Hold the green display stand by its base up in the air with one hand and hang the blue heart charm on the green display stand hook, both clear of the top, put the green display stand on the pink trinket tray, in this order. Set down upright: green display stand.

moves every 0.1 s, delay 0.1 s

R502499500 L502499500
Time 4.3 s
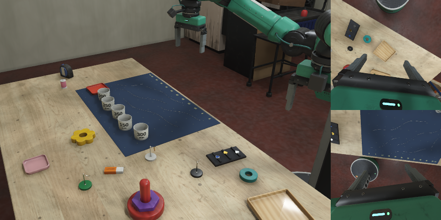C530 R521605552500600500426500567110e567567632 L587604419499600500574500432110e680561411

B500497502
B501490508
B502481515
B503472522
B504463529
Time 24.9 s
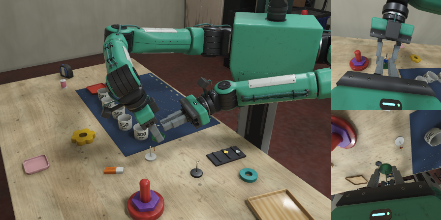C530 R492638449541590513470500595038e455590534 L494631451409531471469500595014e634592453

L499501500e496504501
Le497501501
hold
hold
hold
L502499501500500500510
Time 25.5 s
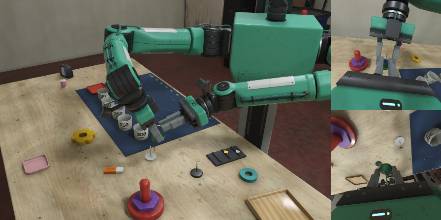C530 R492638449541590513470500595038e455590534 L493631451409530471469500595014e633594453

L502499501500500500507
hold
hold
L504498502
L509496503
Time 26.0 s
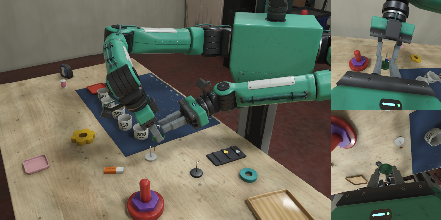C530 R492638449541590513470500595038e455590534 L493631451409531471469500595021e633594453

L519493506
L531489510
R498498501 L541486513e533491492
R492498502 L548485516e539488493
R483499503500503501500 L545488515e536490495
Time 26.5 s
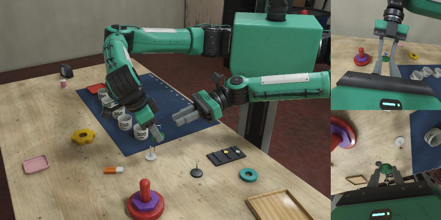C530 R492638449541590513470500595038e455590535 L506627455409531471469500595021e645591450

R472499503500507501500 L532492511
R464499502499513501500 L517495507
R460500503499519502500 L506498503
R459499504500523502500
R459498503500525503500
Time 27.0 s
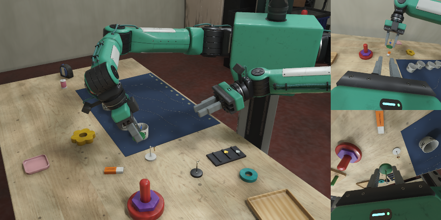C530 R473638450541591503493500600038e451592543 L520624460409531471469500595021e658588449

R461499503500525503500
R461499503500525503500e496501512
R460499503500526503500e497498512 L502499501
R460499503501526502500
R460499504501525502500
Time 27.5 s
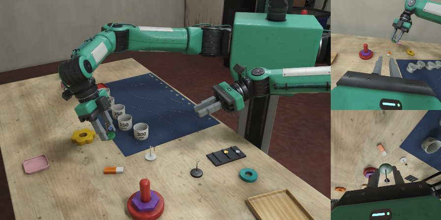C530 R450638451533593485542500591038e449592552 L521624460409531471469500595021e658588449

R461499503501525503500
R460498503501525503500
R460498503501525502500
R461499504502526502500e501497496
R461499503502526502500e502495493
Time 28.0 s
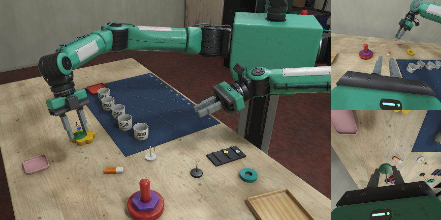C530 R429638452522594475577500564038e448593554 L521624460409531471469500595021e658588449

R461498503501525502500e502497491
R460498503502525502500e504499487
R460500504502525501500e504499481
R461502503502525501500e506499478
R463509503502525502500
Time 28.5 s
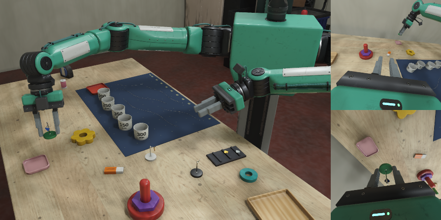C530 R406639453507596472598499520038e449591550 L521624460409531471469500595021e658588449

R467519503502524502500
R475528503502519501500
R486533502501512500500
R496529501500506501500
R500520501500502501500
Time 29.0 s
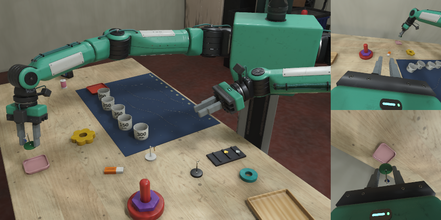C530 R389652454496597475598500482038e452596540 L521624460409531471469500595021e658588449

R502510502
R503503501
hold
hold
hold
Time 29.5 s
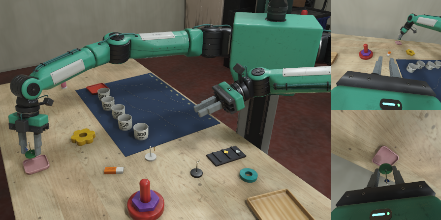C530 R389658454495597475598500480038e452599540 L521624460409531471469500595021e658588449

hold
R502497502
hold
hold
hold
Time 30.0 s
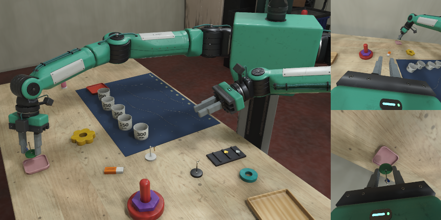C530 R389658454495597475598500480038e452599540 L521624460409531471469500595021e658588449

R503504502
R504510503
R503517504
R503522505e500508497
R503519503
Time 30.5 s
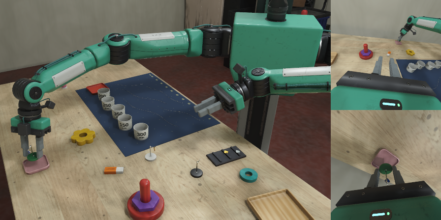C530 R390665455495597475598500480038e451601542 L521624460409531471469500595021e658588449

R502511502
R502506502
R502503501
hold
hold
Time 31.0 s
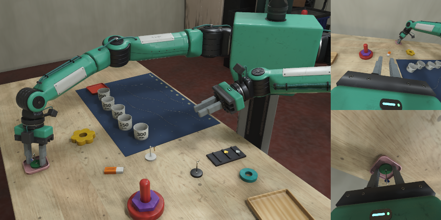C530 R390670455495597475598500480038e451603542 L521623460409531471469500595021e658588449

hold
R501499501
hold
hold
hold
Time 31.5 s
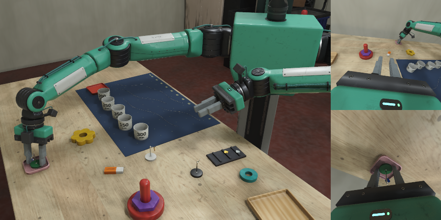C530 R390670455495597475598500480038e451603541 L521624460409531471469500595021e658588449

R502499501500500500510
R502499501500500500509
hold
hold
R502496501
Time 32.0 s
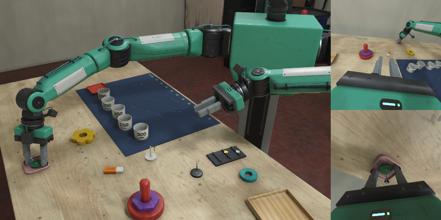C530 R390670455495597475598500480047e451603541 L521624460409531471469500595021e658588449

R502492501
R501485501
R501473501
R502462501
R502451501
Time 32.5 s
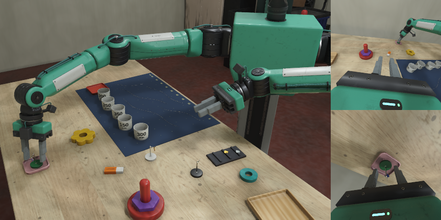C530 R390664455495597475598500480047e451601542 L521624460409531471469500595021e658588449

R502451501
R502463501
R501478501e504491491
R501490501e504494494
hold
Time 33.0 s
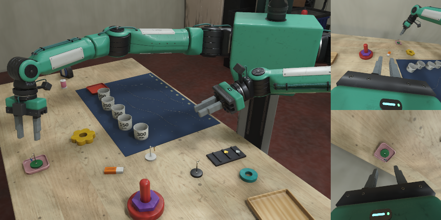C530 R390644455495597475598500480047e452593542 L521624460409531471469500595021e658588449

hold
hold
hold
hold
hold
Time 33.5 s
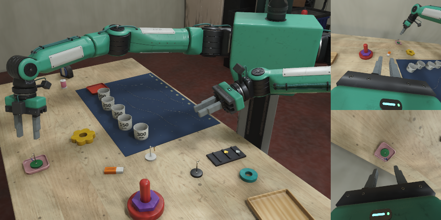C530 R390643455495597475598500480047e452592542 L521624460409531471469500595021e658588449

hold
hold
hold
hold
hold
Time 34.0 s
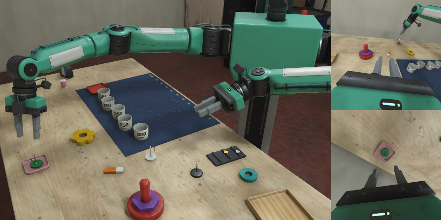C530 R390643455495597475598500480047e452592542 L521624460409531471469500595021e658588449

hold
hold
hold
hold
hold
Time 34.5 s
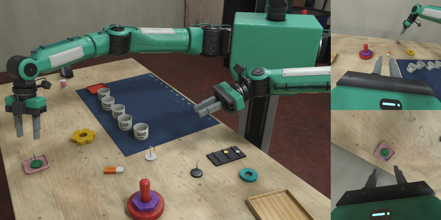C530 R390643455495597475598500480047e452592542 L521624460409531471469500595021e658588449

hold
hold
hold
hold
hold
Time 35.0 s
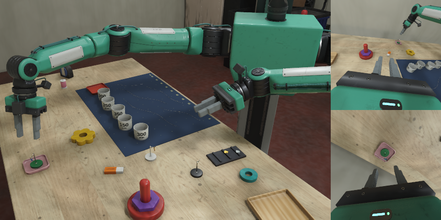C530 R390643455495597475598500480047e452592542 L521624460409531471469500595021e658588449

hold
hold
hold
hold
hold
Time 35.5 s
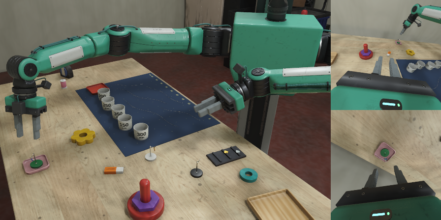C530 R390643455495597475598500480047e452592542 L521624460409531471469500595021e658588449

hold
hold
hold
hold
hold
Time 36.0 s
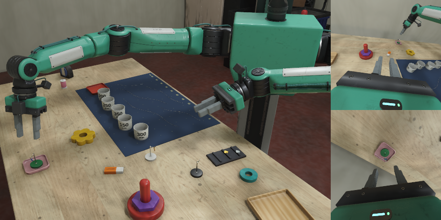C530 R390643455495597475598500480047e452592542 L521624460409531471469500595021e658588449

hold
hold
hold
hold
hold
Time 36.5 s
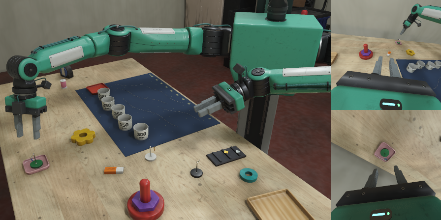C530 R390643455495597475598500480047e452592542 L521624460409531471469500595021e658588449

done
